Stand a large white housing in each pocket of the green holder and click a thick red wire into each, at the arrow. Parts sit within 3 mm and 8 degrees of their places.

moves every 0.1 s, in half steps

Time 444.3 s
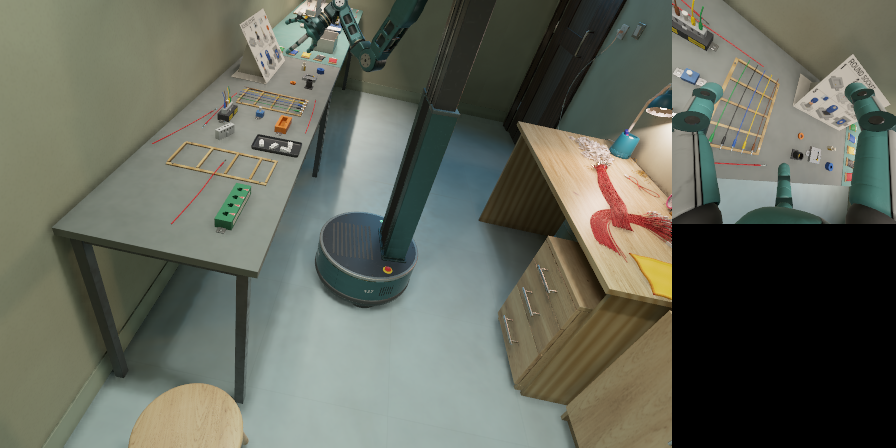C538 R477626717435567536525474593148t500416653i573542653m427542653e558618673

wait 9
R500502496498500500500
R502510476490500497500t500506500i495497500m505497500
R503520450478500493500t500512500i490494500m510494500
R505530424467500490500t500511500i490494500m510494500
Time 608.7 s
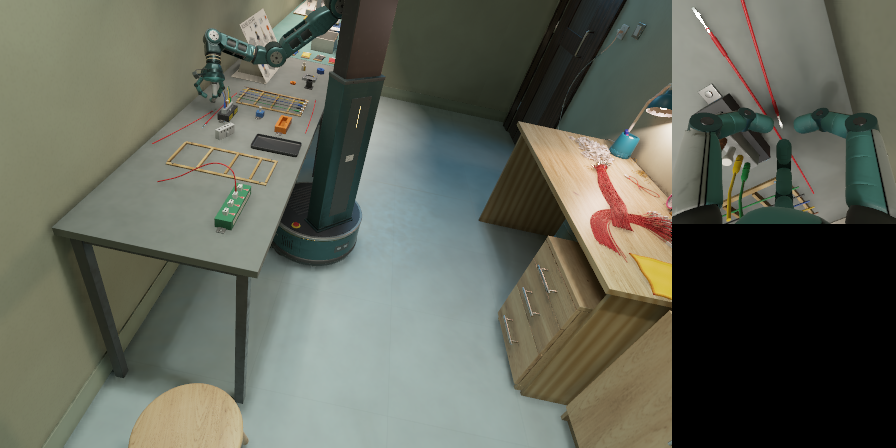C538 R395689674491600500460496591026t500478637i518511636m482511637e457641707

R531528512498518472500
R516516507499510486500
hold
hold
hold
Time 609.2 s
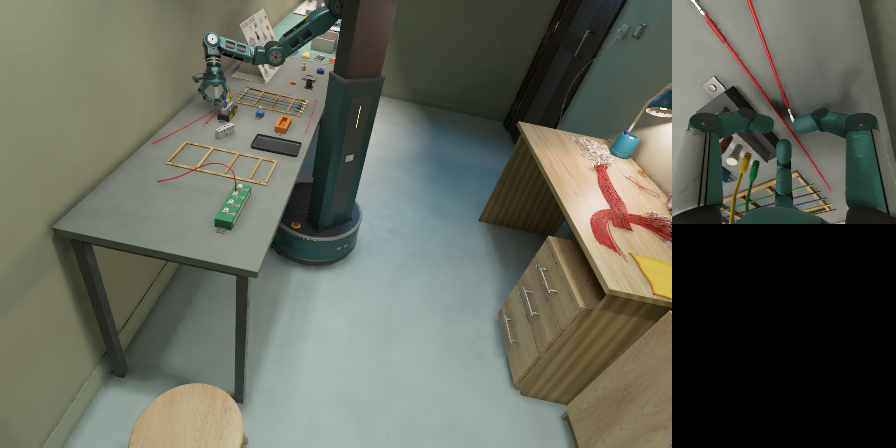C538 R399692675500600500465500594026t500478637i518511636m482511637e456640709

R496510494t500502500i499500500m501500500
R493522488t500503500i498499500m502499500
R491532483t500502499i498499499m503498498
R489538481t500503498i495497497m506497497
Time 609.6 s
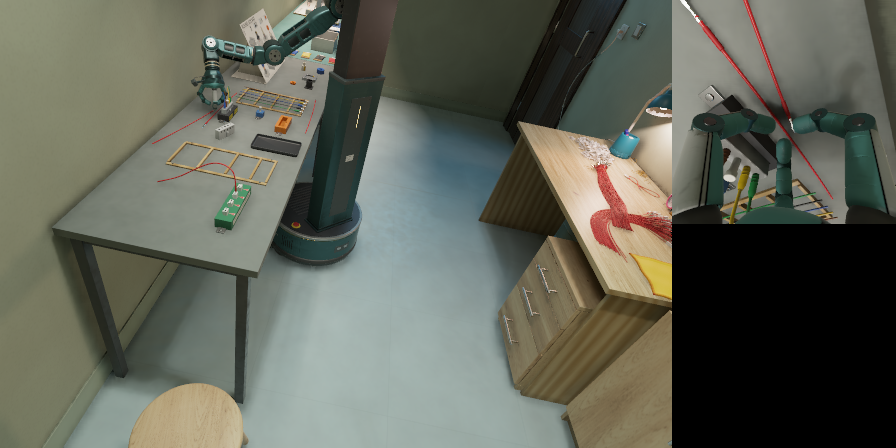C538 R397697673500600500465500594022t500481636i517510636m483510637e455638707

R491534485t500500499i499499499m501499499
R496524494t500502499i497499499m502499499
R500518498t500500502i501501502m498501502
R500514500
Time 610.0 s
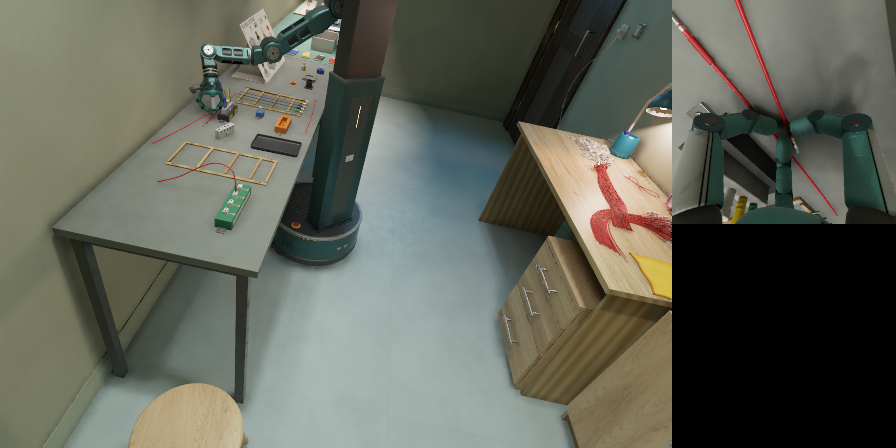C538 R396703671500600500465500594017t500482635i515508635m486508635e453636706

Rt500499501
R500504500500502500500
Rt500502500i498499500m501499501
Rt500505501i496497500m503498501
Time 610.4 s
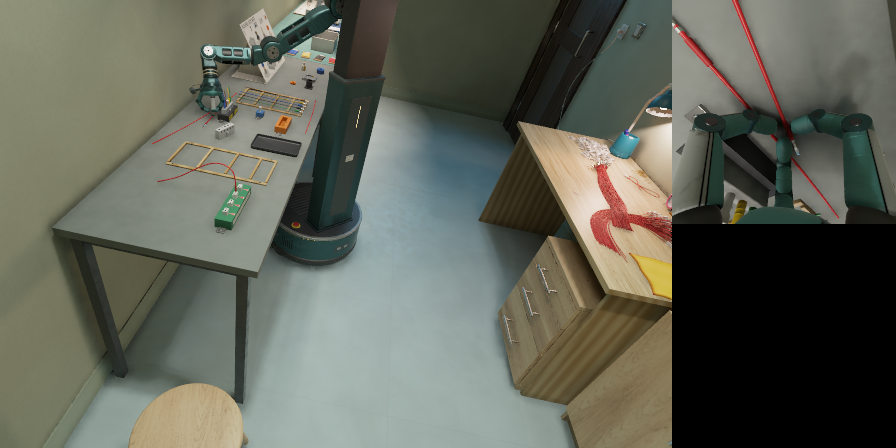C538 R396703671500600500466500594018t500482636i515509637m485509636e453635706

hold
Rt500505500i496497500m504498500
Rt500505500i496497500m504497500
Rt500505500i495497500m504498500
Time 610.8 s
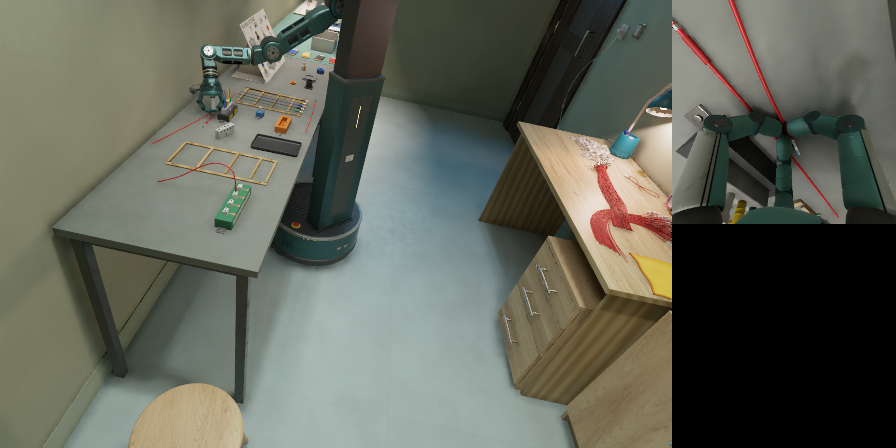C538 R396703671500600500466500594008t500489637i511506637m488507637e453635706

Rt500505500i501500500m500500499
Rt500502498i497498498m503498498
Rt500504497i494496496m506496496
Rt500503497
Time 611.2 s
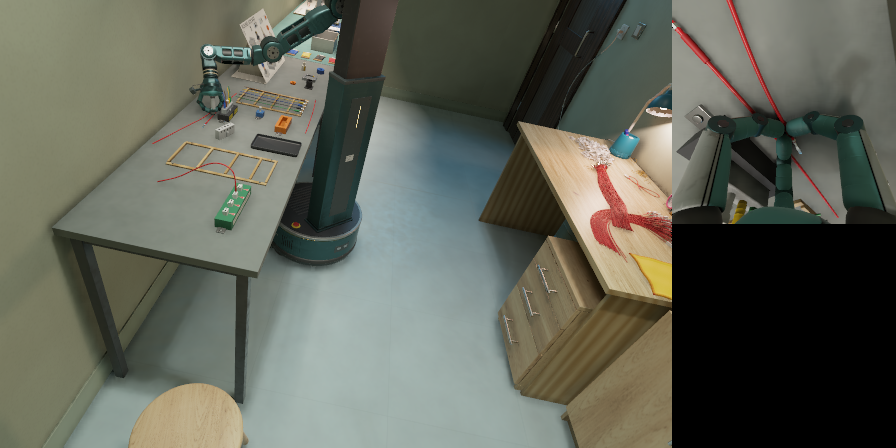C538 R396703671500600500466500594006t500491637i511506637m489506636e453636706

hold
hold
hold
R500498500
R500490500
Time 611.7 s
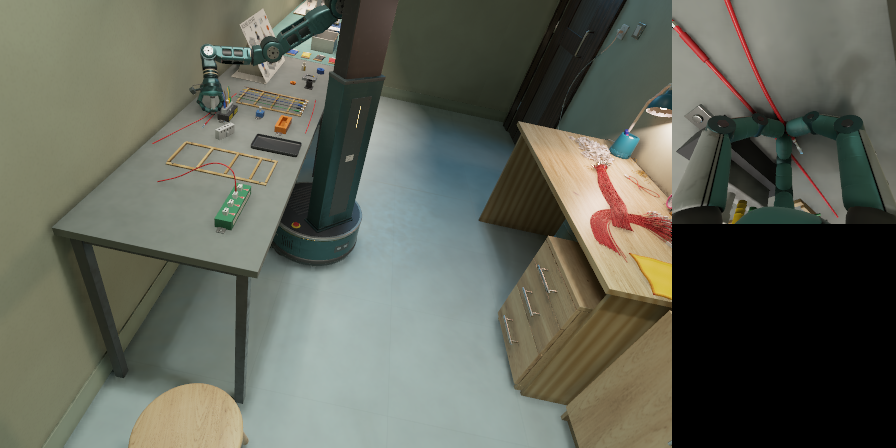C538 R396703671500600500466500594005t500491637i511506637m490506636e453636706

R500480500
R500470500
R502466502
R502468502
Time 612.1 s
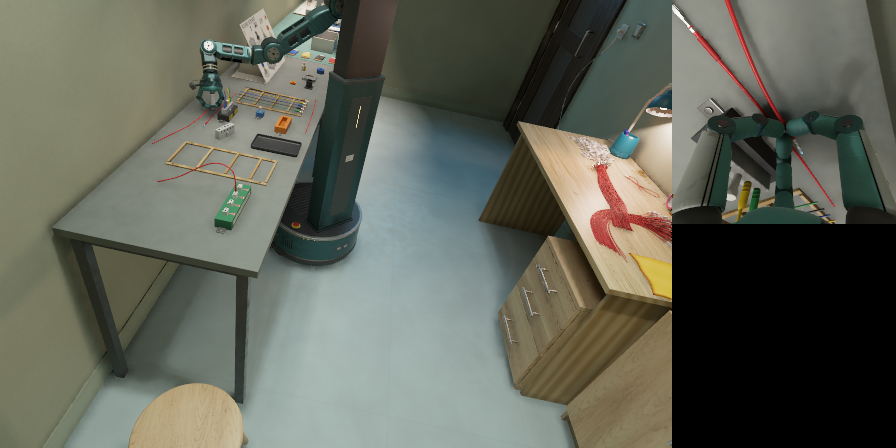C538 R396698671500600500466500594005t500491637i511506637m490506636e454637706

R500480500
R500492500
hold
hold
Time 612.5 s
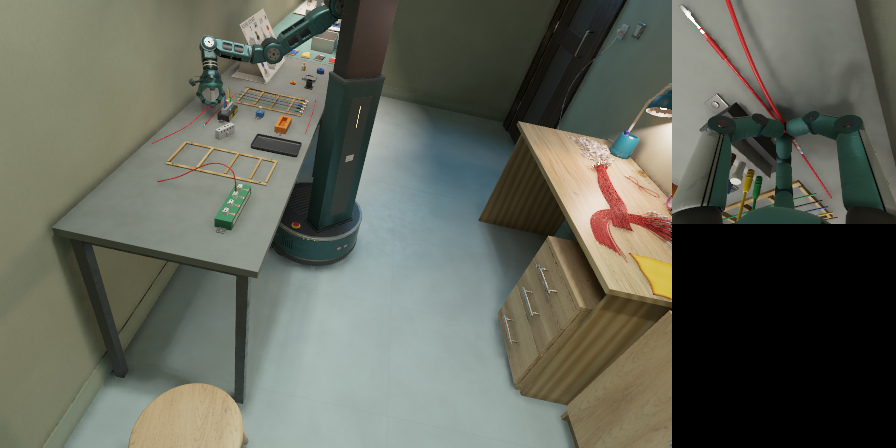C538 R396695671500600500466500594005t500491637i511506637m490506636e454637706

R500482500
R500462500
R500454500
R502458500
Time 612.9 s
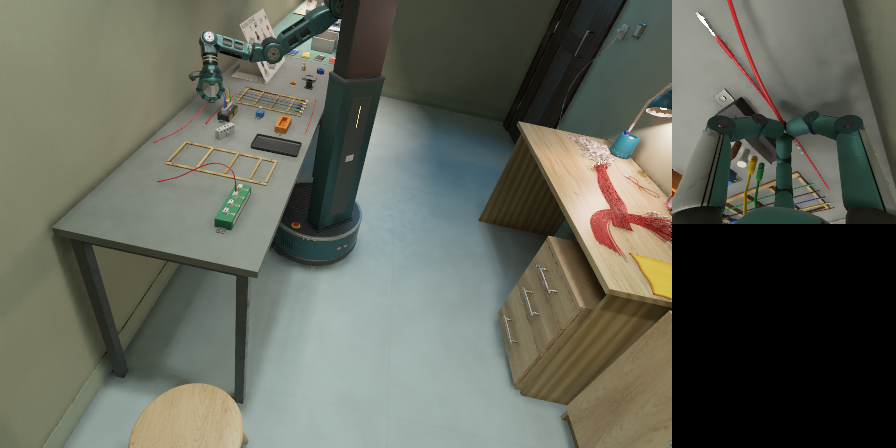C538 R396688671500600500466500594005t500491637i511506637m490506636e454637706

R500474500
hold
hold
hold
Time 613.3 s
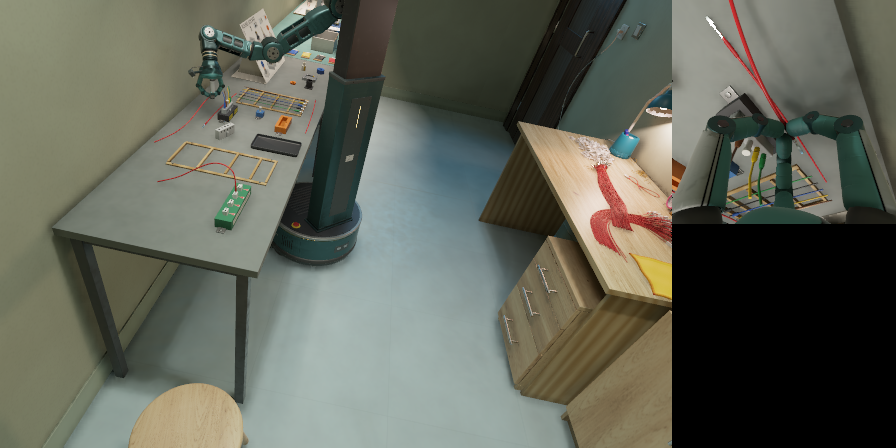C538 R396685671500600500466500594005t500491637i511506637m490506636e453636706

R500476500495500510500
R502450500491500519500
R506426502488500529500
R506412502486500535500
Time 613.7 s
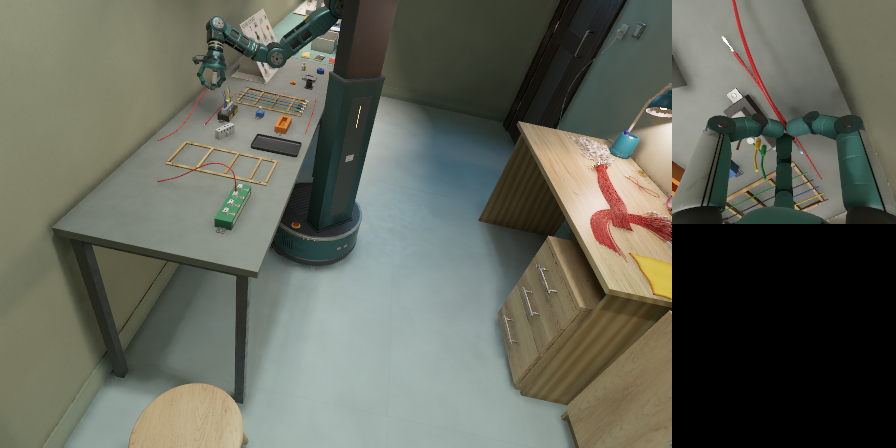C538 R396673671483598493466501594005t500491637i511506637m490506636e457641708

R506404502483500539500
R504404502481500541500
R502410502483498541500
R498420504487496541500
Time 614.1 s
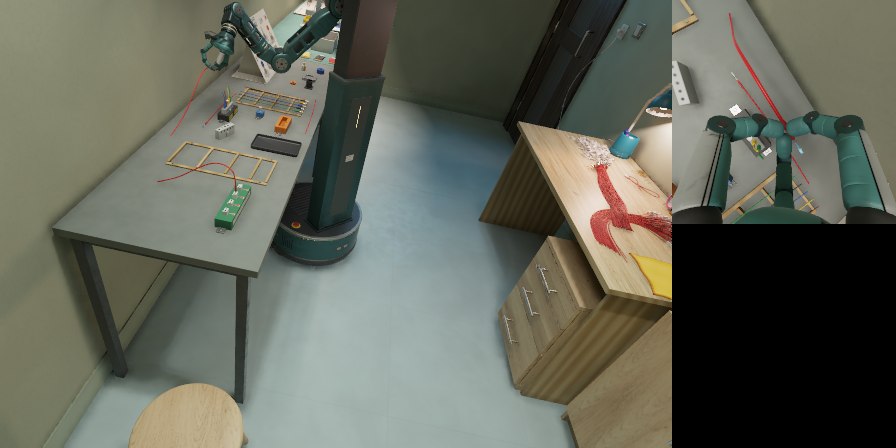C538 R396652671454587481464502593005t500491637i511506637m490506636e463647710

R496438506495492540500
R492458505501488540500
R488480507508486539500
R485496509514484539500
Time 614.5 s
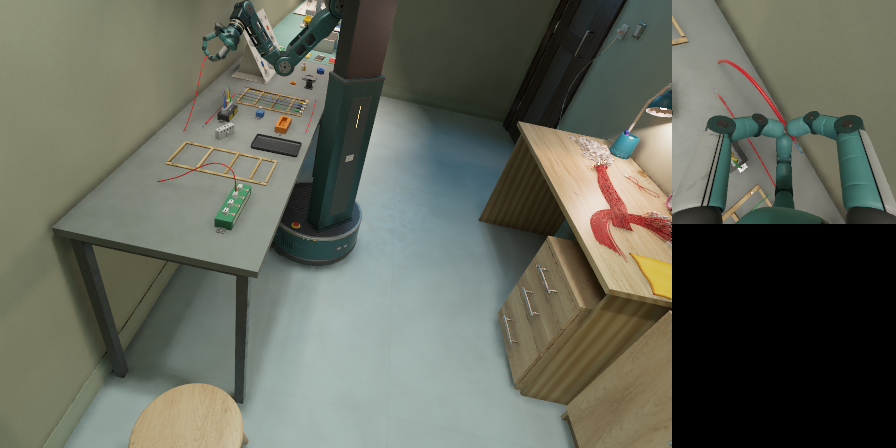C538 R394644672435572477458491590005t500491637i511506637m490506636e466650712

R485502509518482537500
R488502507520482535500
R489502509520482535500
R491502509520482535500
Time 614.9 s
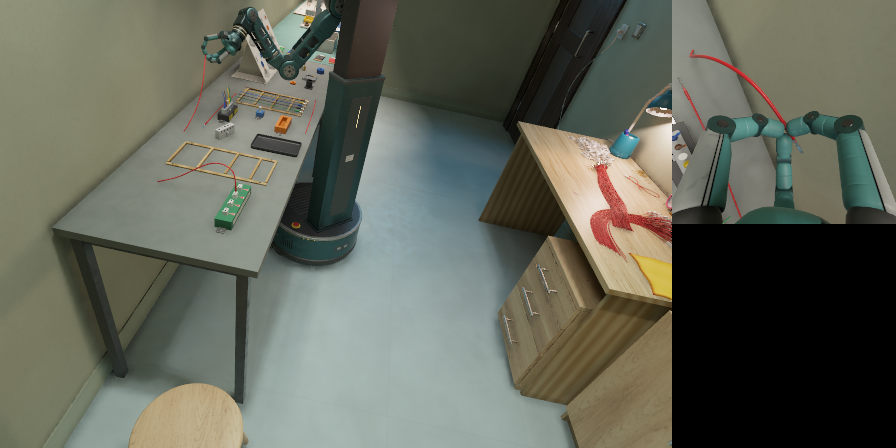C538 R391644674420556476452466581005t500491637i511506637m490506636e472654713

R491500509522482533500
R491498509522482531500
R491496509524482532500
R493496510524482532500
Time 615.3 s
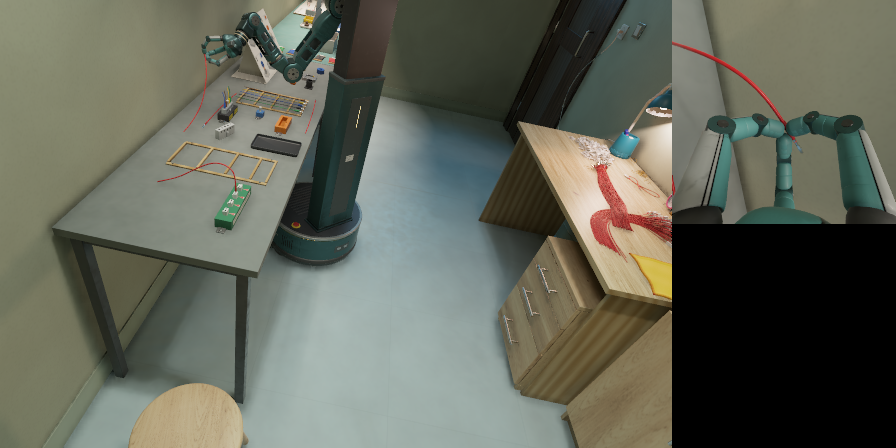C538 R388643676411537472454439564005t500491637i511506637m490506636e476657715

R493494508524482532500
R493496508526482530500
R493494510528482530500
R493494510528482528500
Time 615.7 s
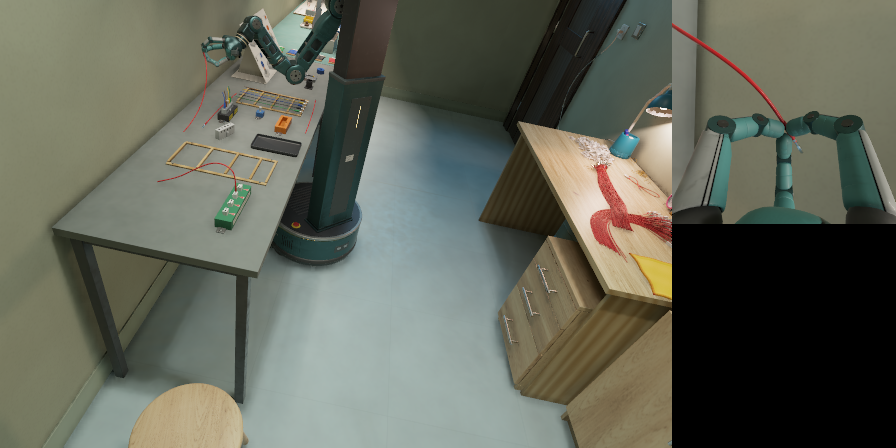C538 R387642678409524466461420547005t500491637i511506637m490506636e479659716

R495496508528482528500
R497498508528482526500
R497498508530482526500
R495496508531482524500
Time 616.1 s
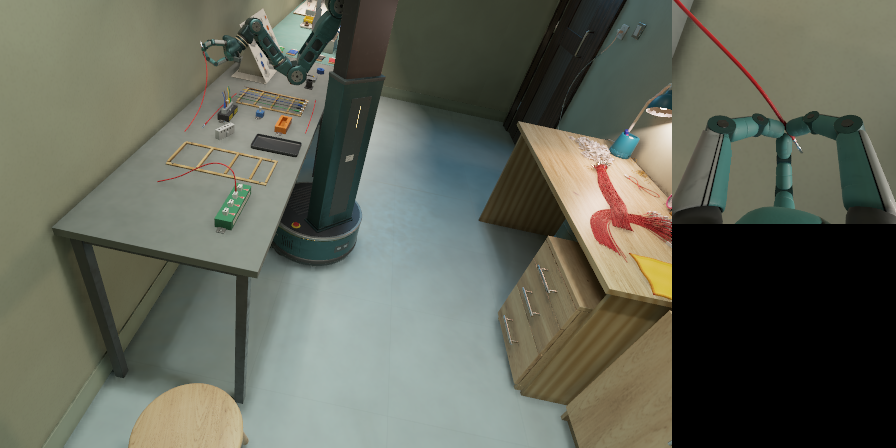C538 R386641680411513456476405519005t500491637i511506637m490506636e481660717

R497498510533482524500
R497500510533482522500
R499502508533482522500
R499502508533482520500
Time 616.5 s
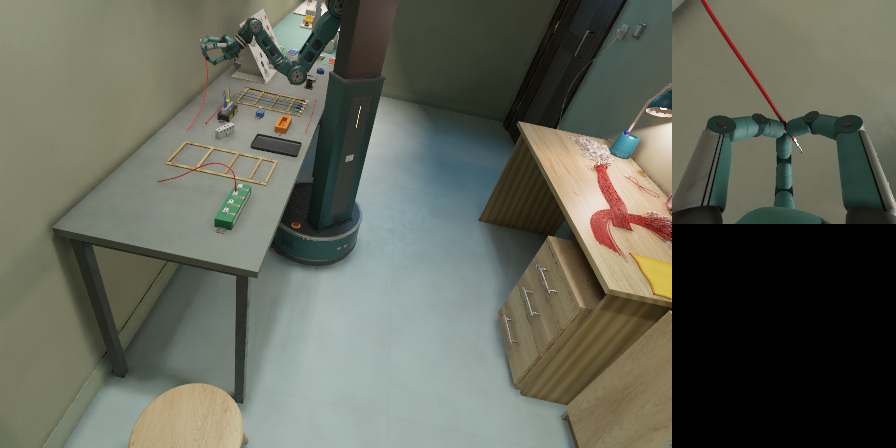C538 R386641681416511447492401493005t500491637i511506637m490506636e482660718

R499504508535482520500
R499504508535482518500
R499504508535480518500
R499504508535480518500
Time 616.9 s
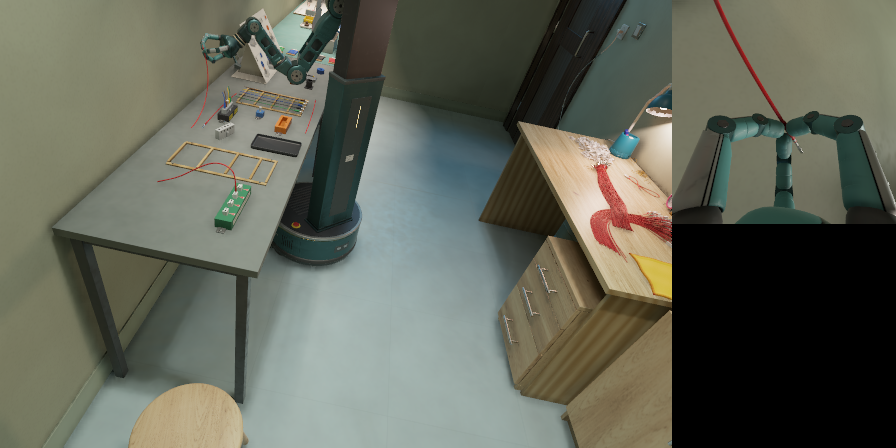C538 R386642683422514438509406467005t500491637i511506637m490506636e481660719

R501506510537482516500
R501506510537482514500
R501504508535482514500
R501506508535482514500
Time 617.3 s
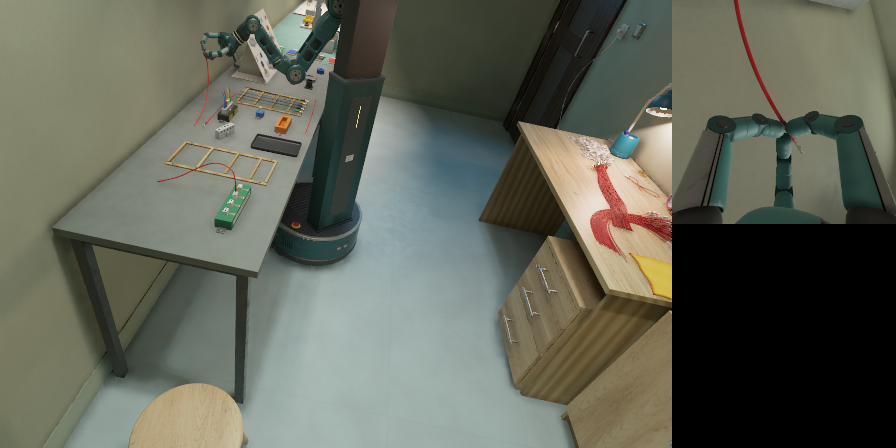C538 R386643684429523434523418448005t500491637i511506637m490506636e480660720

R501506510537482514500
R503504510537480514500
R503504510537480512500
R501506510537482512500
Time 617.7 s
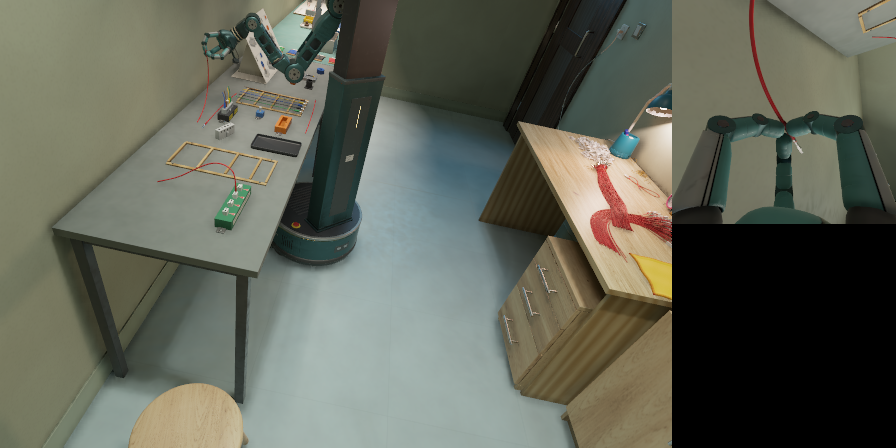C538 R387645687436535432539438432005t500491637i511506637m490506636e479659720

R501506510539482511500
R503504512539482511500
R503504512537482510500
R501504512538482508500
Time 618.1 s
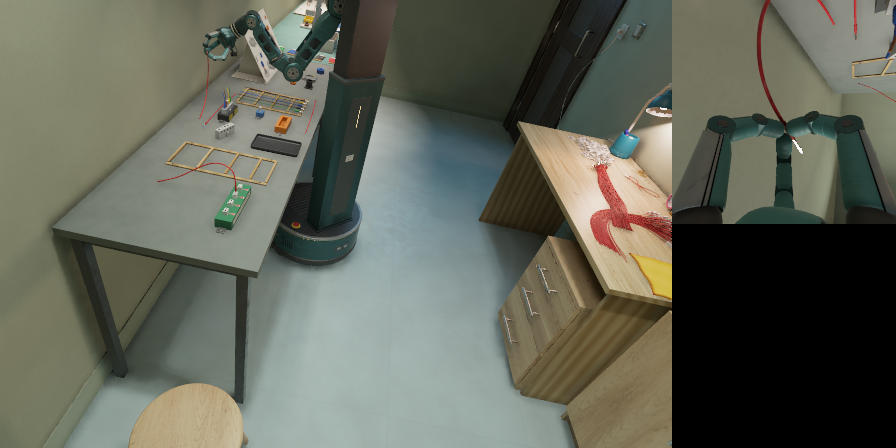C538 R387647690442551436555467423005t500491637i511506637m490506636e477658719

R501504512540482509500
R503504514540482509500
R503504514540482507500
R503502512540484507500
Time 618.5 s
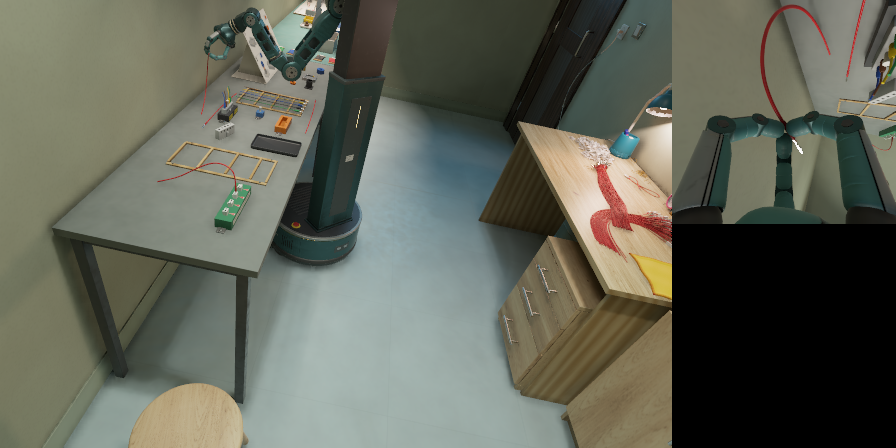C538 R388648693447566446566493426005t500491637i511506637m490506636e475657718

R501502514540484505500
R501502516540484505500
R503504516540484503500
R503502516540482503500
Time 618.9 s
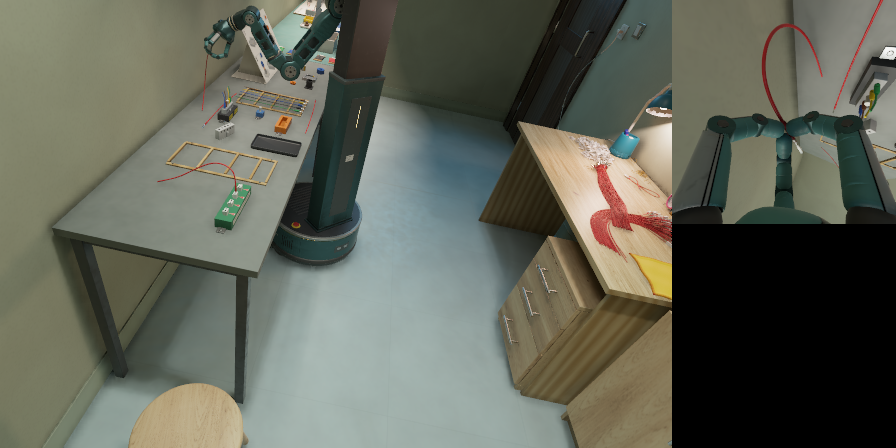C538 R388649696450577460574513434005t500491637i511506637m490506636e474656716

R503502516542484503500
R501502516542484501500
R501500516540484501500
R503500518538486500500
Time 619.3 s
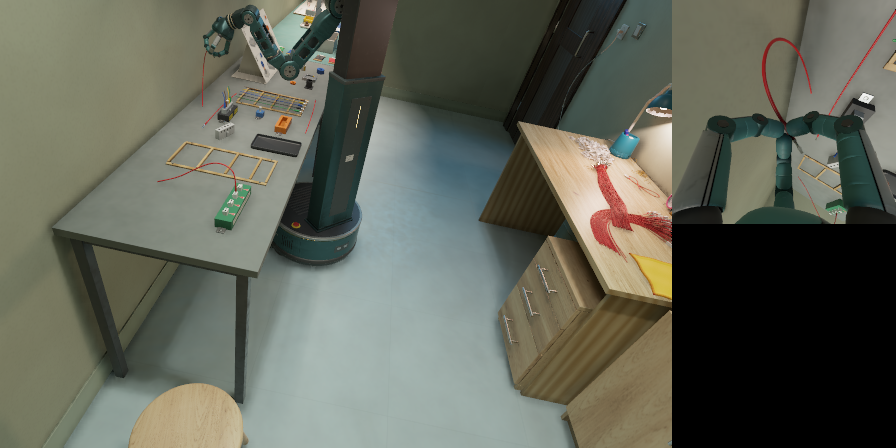C538 R389649701454587482582534453005t500491637i511506637m490506636e472655714

R503500512524492500500
hold
hold
hold
R500500504508496501500
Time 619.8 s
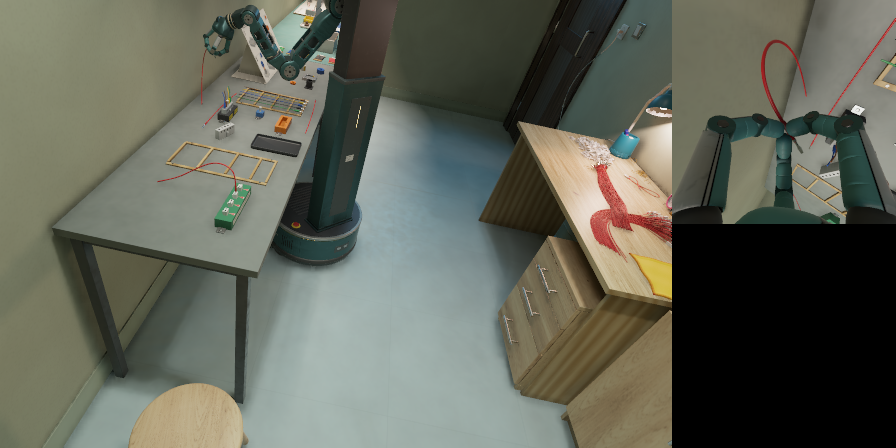C538 R389649702454588487583537458005t500491637i511506637m490506636e472655713

R502500506516494499500
R502500504512496499500
R500500502504498500500
hold
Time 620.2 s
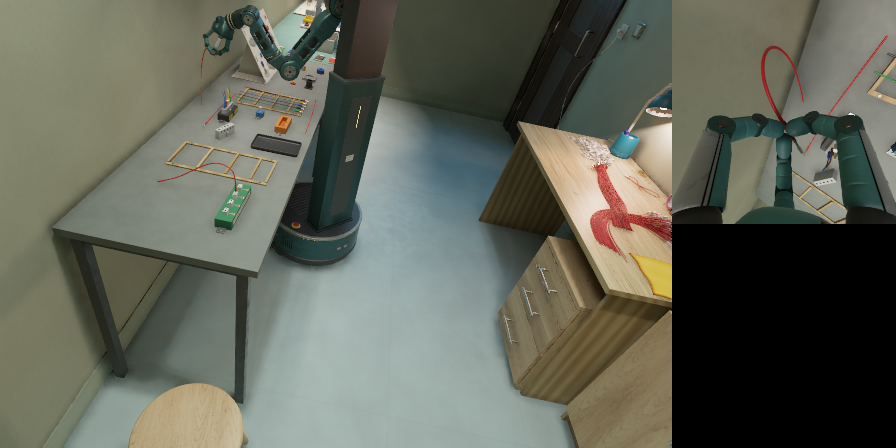C538 R389649703455589492584539463005t500491637i511506637m490506636e472655712

hold
hold
B495500495
B487500486
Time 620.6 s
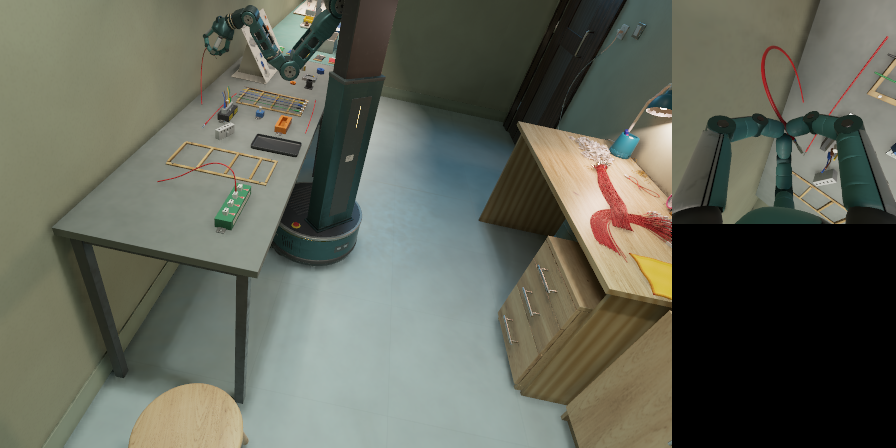C538 R389650704455589492584539463005t500491637i511506637m490506636e473655712

B478500476
R504496496 B469501467
B460502457
B453502450
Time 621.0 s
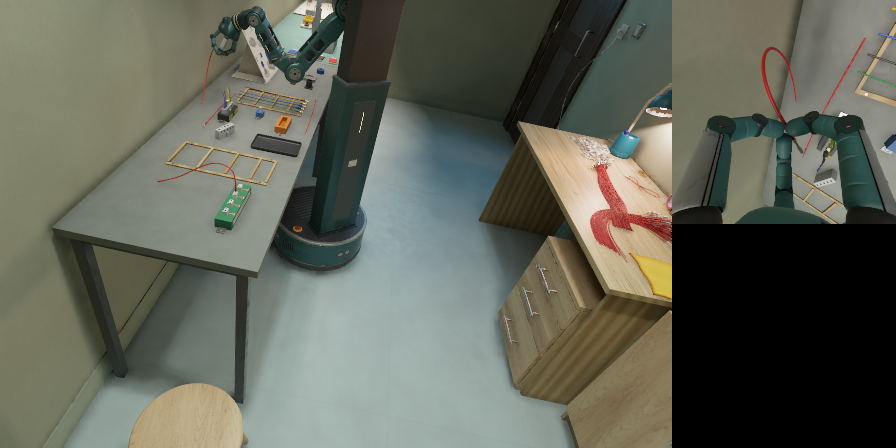C538 R397649707454589497580539455005t500491637i511506637m490506636e481655707

R502500498 B447503445
R500500500 B440503438
B436504433
B434504430
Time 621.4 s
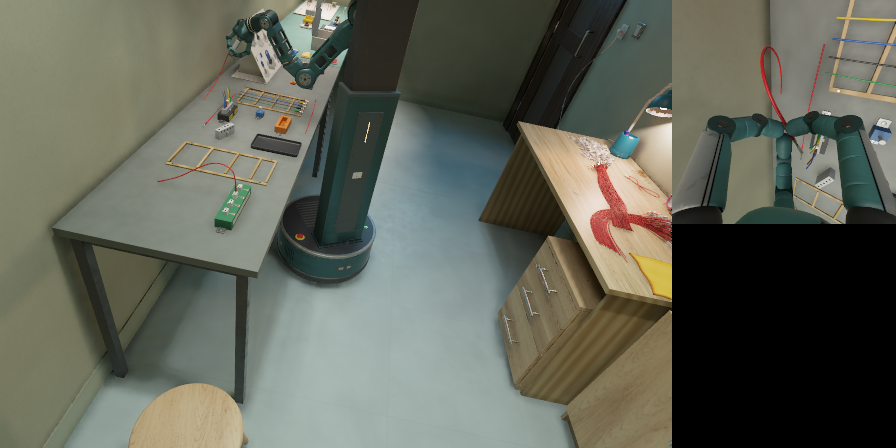C538 R413649710454589505570539441005t500491637i511506637m490506636e495655695

B432505428
B431505429
B431505429
B433504432
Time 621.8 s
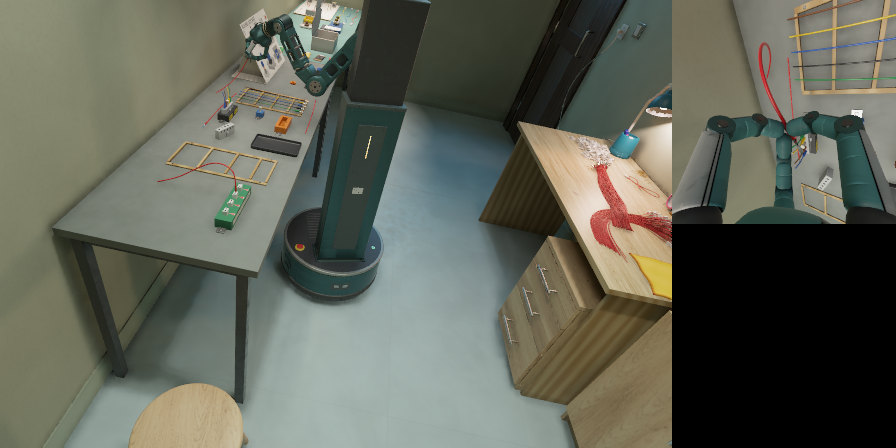C538 R431649710457589515556540427005t500491637i511506637m490506636e508655677

B437504435
B442504438
B447503443
B453503453
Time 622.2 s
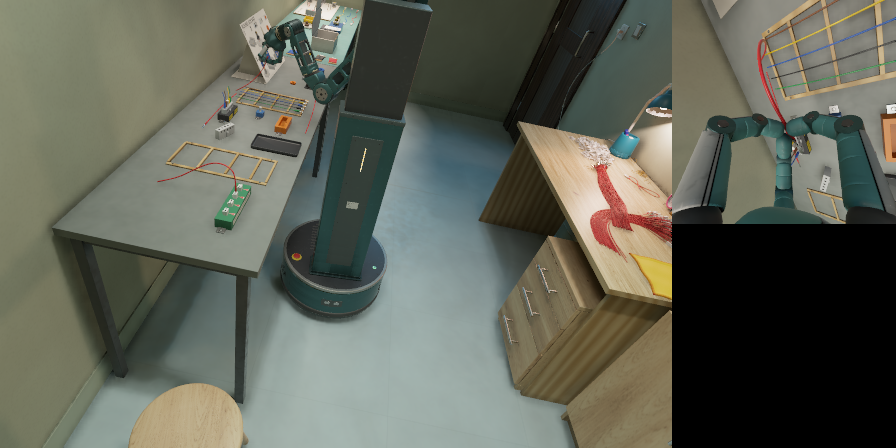C538 R447649707460589523541540418005t500491637i511506637m490506636e517655660

B461502460
B469502468
R500502502 B478501478
R500502502 B487501488
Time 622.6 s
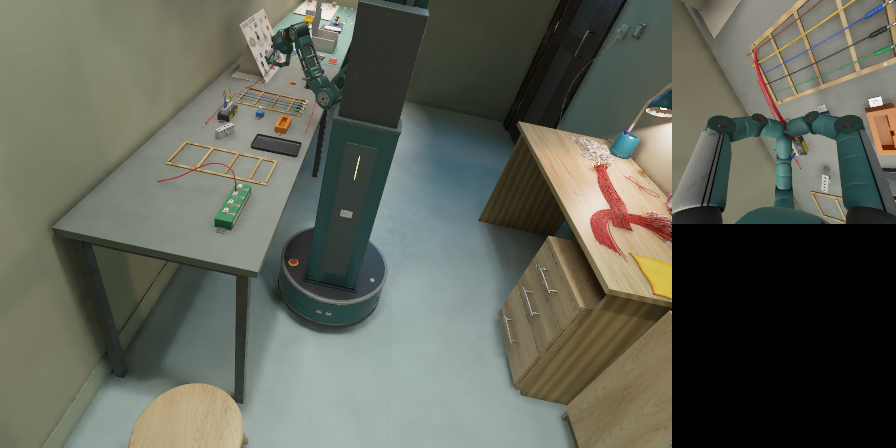C538 R455649704463589527532540414005t500491637i511506637m490506636e520655650

R498502502
B500501502
R500500504 B501501509
B501501516
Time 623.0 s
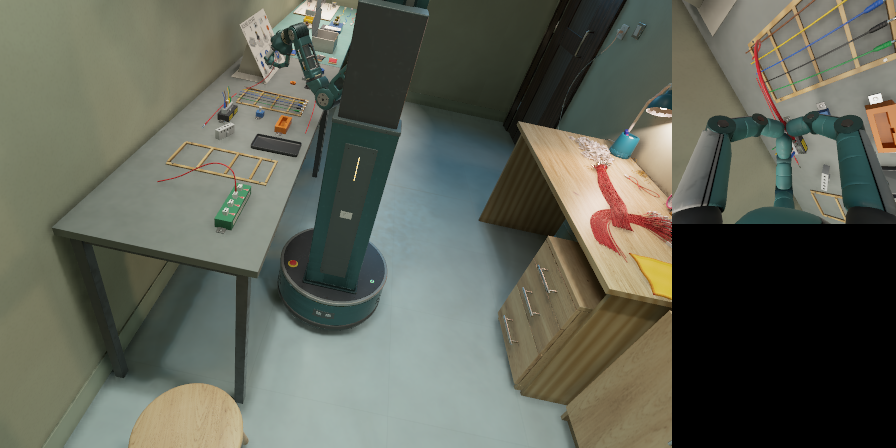C538 R454649702463589527533540414005t500491637i511506637m490506636e519655648

B502501523
R498500496 B502501530
B502501537
B502501543
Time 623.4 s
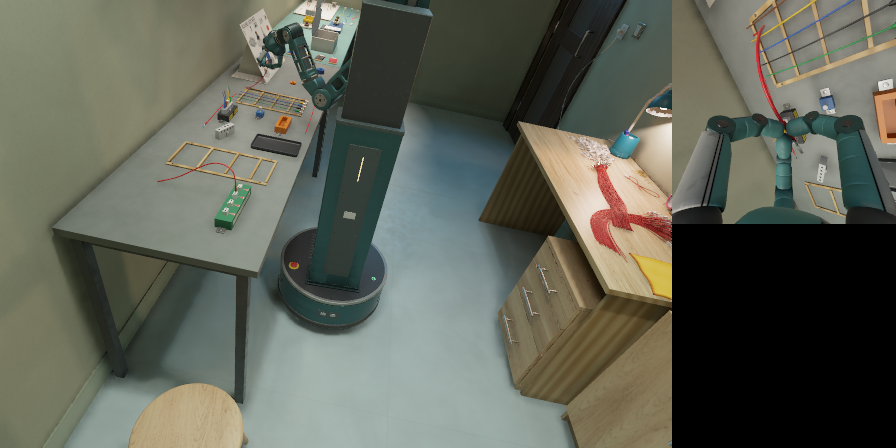C538 R446649692461589523540540418005t500491637i511506637m490506636e515655646

B503501549
B503501554
B504501560
B504501564
